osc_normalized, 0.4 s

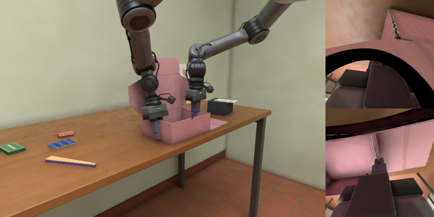R 430 -136 56, 1 0 -100, -1 -100 0, 2. L 415 108 18, -26 1 -97, -1 -100 0, 13. Base. Camera -228 715 326, 70 -68 -22, -70 -72 0

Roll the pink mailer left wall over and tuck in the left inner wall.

[0.004, -0.006, 0.183, 0.000, 0.000, 0.000, 0.36, 0.000, 0.000, 0.019, 0.000, 0.000, 0.000, 0.80, 0.000, 0.000, 0.000]
